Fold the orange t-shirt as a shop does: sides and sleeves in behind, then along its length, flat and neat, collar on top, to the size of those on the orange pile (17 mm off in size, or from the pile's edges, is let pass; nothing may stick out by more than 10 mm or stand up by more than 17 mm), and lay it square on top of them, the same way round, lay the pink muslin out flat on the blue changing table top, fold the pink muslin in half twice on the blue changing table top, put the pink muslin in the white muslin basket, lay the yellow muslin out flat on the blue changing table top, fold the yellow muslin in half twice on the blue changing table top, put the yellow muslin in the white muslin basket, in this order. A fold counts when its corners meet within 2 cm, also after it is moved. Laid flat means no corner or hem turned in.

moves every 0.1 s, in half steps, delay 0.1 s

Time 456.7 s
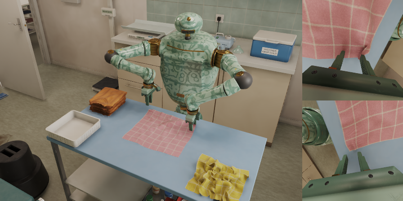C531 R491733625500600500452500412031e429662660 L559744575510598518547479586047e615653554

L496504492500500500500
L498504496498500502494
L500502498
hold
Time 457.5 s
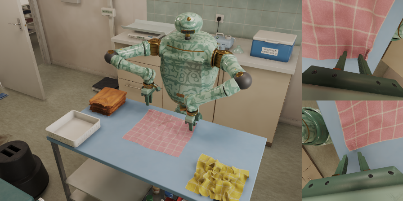C531 R491733625500600500452500412031e429662660 L559745574510598519547479586035e614654554

L504476506492500504500
L506476510488500506514
L508482512486500506500
L508490514488500506508
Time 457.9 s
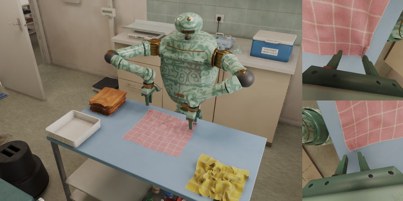C531 R491733625500600500452500412031e429662660 L559740575507599512547487587062e617650555

L506498512492500504500
L504504510496500504500
L504510506498500502500
L502514502498500500495
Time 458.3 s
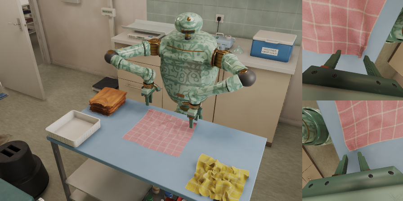C531 R491733625500600500452500412031e429662660 L560740577503600506548493588070e619650555

L500516498498500500500
L498516496498500502494
L498516496496500502500
L498514496494500504500
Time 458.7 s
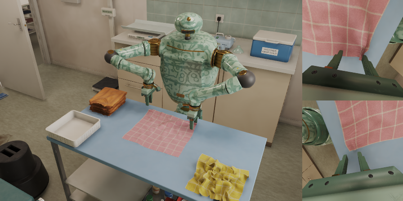C531 R491733625500600500452500412031e429662660 L560744577503600505548494588059e618652555

L498510496494500504500
L498508498494498502500
L500504500496500502500
hold
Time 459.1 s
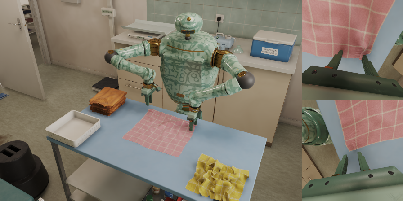C531 R491733625500600500452500412031e429662660 L560746576501600501547499588059e618653555

L500498500500500500497
hold
hold
hold
hold
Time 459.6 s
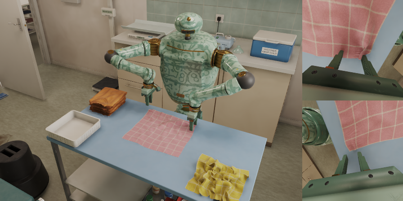C531 R491733625500600500452500412031e429662660 L560746576501600501548499588056e618653555

L500502500
L500504500
L500506502
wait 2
L502504500
hold
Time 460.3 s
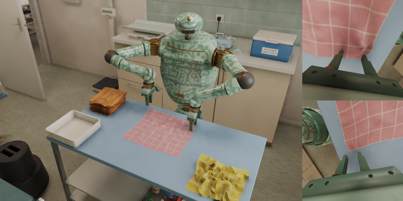C531 R491733625500600500452500412031e429662660 L560746576501600501548499588056e618653555

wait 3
L500502500498500502500
L502502500498500502507
L504504504
L504504508498500500512
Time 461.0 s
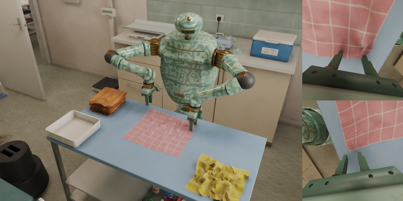C531 R491733625500600500452500412031e429662660 L560746576500600500548500588063e618654555

L506504510
L506504510500500500508
L506504510500500500500
L506504510500500500507
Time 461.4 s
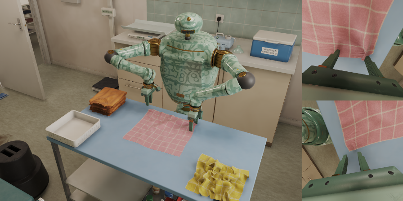C531 R491733625500600500452500412031e429662660 L561746577500600500548500588077e618654555

L508504510
L508502510500500500507
L508504510
L506504508498500500507
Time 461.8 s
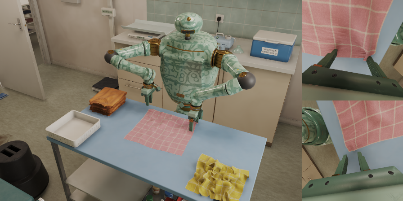C531 R491733625500600500452500412031e429662660 L562746579499600500548500588091e619654555

L506504508
hold
L504504506
L504502504
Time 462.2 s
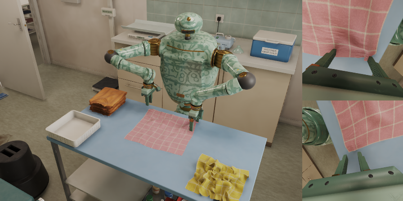C531 R491733625500600500452500412031e429662660 L562746580499600500548501588097e619654555

hold
hold
hold
L500496500
L502492502500502498495
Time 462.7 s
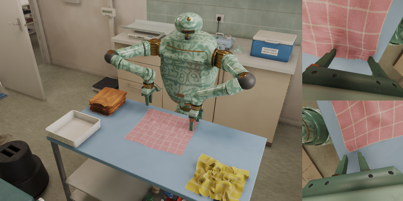C531 R491733625500600500452500412031e429662660 L562746580499600500548501588098e619654555

L502486504
L504480506500500500494
L506474510
L508472516500500500494
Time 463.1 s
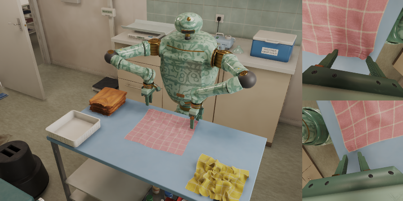C531 R491733625500600500452500412031e429662660 L563743581500600500548500588087e620652555

L510476520
L512480520500500500494
L510486518
L508492514500500498494
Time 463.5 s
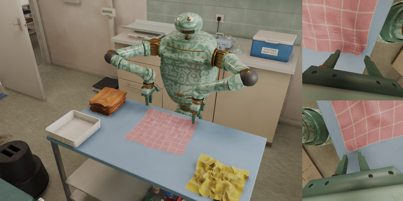C531 R491733625500600500452500412031e429662660 L565738585500600500548500588075e622650555

hold
L500498502500500500494
hold
L500500502500500500494
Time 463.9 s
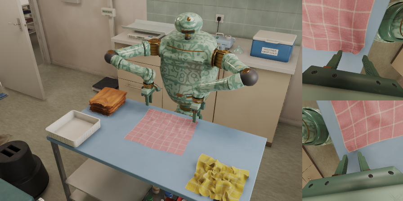C531 R491733625500600500452500412031e429662660 L565737586500600500548500588063e622649556

hold
L500500500500500500494
hold
L502500500500500500494
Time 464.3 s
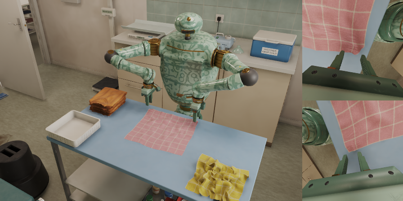C531 R491733625500600500452500412031e429662660 L565737586500600500548500588051e622649555

hold
L498500496500500500523
L492498486500496500500
L486500474500494500519
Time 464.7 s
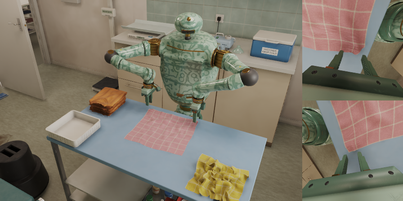C531 R491733625500600500452500412031e429662660 L565737585500600500548500588067e622649556

L484502466500494500500
L482504462500492502509
L480506460500492502500
L478508456500492500508
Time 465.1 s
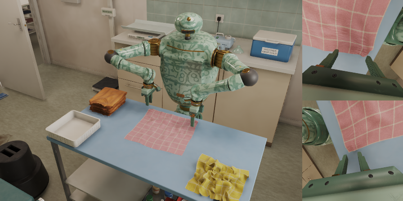C531 R491733625500600500452500412031e429662660 L562738578500600500543500590084e622650555

L478510456500492500500
L478514458500492500508
L482520464500492500500
L488522476498494502500
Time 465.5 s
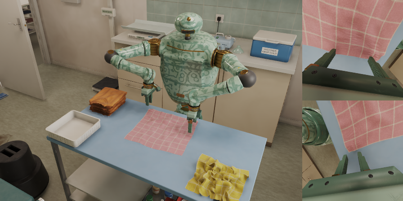C531 R491733625500600500452500412031e429662660 L557741569500600501538499593100e619651555

L492522486498496502500
L498518494
L500510498
hold
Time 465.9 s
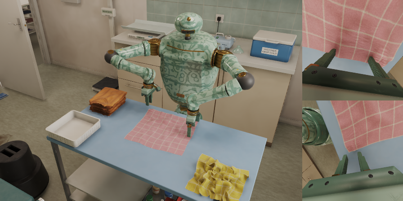C531 R491733625500600500452500412031e429662660 L556745566500600500535500594100e618655554

hold
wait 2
L500502502
L500504502
L500504500
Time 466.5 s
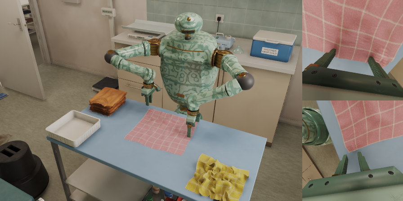C531 R491733625500600500452500412031e429662660 L556746566500600500535500594100e618655554

L500504500
L500506500
hold
L500504500
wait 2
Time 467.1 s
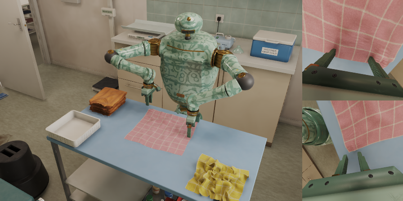C531 R491733625500600500452500412031e429662660 L556746566500600500535500594100e617655554

L502504502
hold
L504504506
L506504512
L508504516
L512504518
L514504522
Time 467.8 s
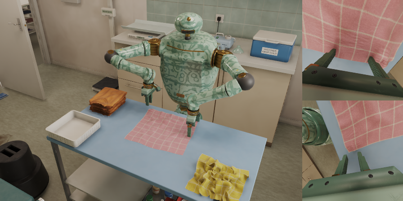C531 R491733625500600500452500412031e429662660 L556746568500600500535500594100e618655554

L514504526
L514504526
L514504526
L514504526
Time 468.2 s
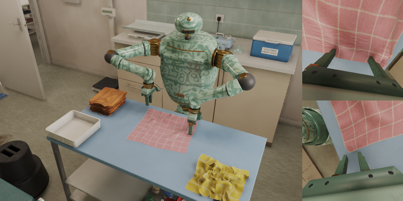C531 R491733625500600500452500412031e429662660 L559746572500600500535500594100e619655555

L514504526
L514504524
L512504522
L510504518
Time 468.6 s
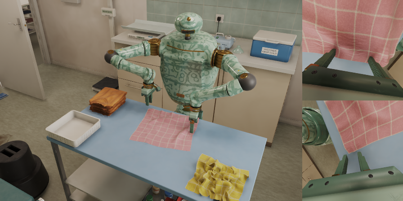C531 R491733625500600500452500412031e429662660 L561746577499600500535500594100e620656555

L510504516
L508504514
L506504510
hold
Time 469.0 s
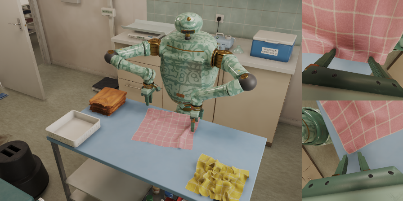C531 R491733625500600500452500412031e429662660 L562746580499600500535500594100e621656555

hold
hold
hold
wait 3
L504504506500500498500
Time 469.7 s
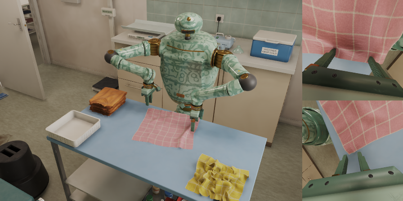C531 R491733625500600500452500412031e429662660 L563746580499600500535500594100e621656555

L506504508
L506504510
L508504512
L508504512
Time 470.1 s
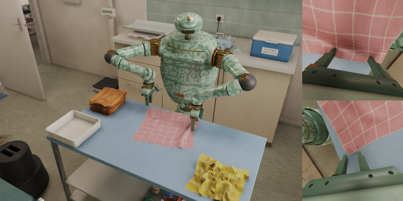C531 R491733625500600500452500412031e429662660 L563746581500600500535500594100e621656555

L506504510
L504506504
L500504500
L498504494
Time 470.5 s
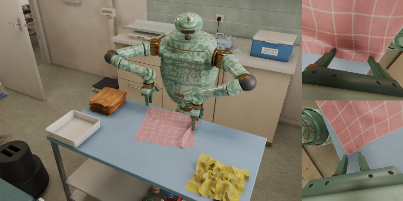C531 R491733625500600500452500412031e429662660 L564746582500600500535500594100e621657555

L494504488
L490504482
L488504480502502500500
L488504476
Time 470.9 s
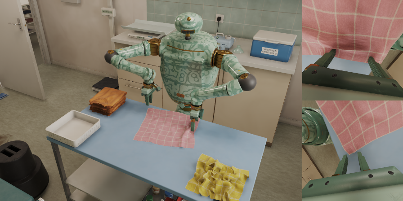C531 R491733625500600500452500412031e429662660 L562746580500600500535500594100e621656555

L488504474500502500500
L486504474500502500500
L484504474502502500500
L484504474502504500500
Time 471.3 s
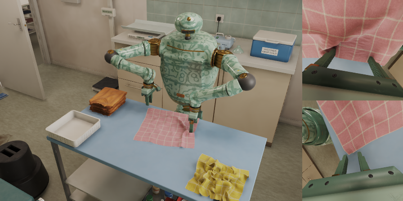C531 R491733625500600500452500412031e429662660 L560746575500600500537500593100e619656555

L486504474
L486504474500502500500
L486504474500502500500
L486504474
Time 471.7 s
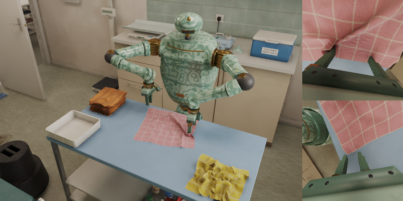C531 R491733625500600500452500412031e429662660 L557746570500600500539500592100e618656554

L486504474502502500500
L488504478502504500500
L490504480
L490504482500502500500
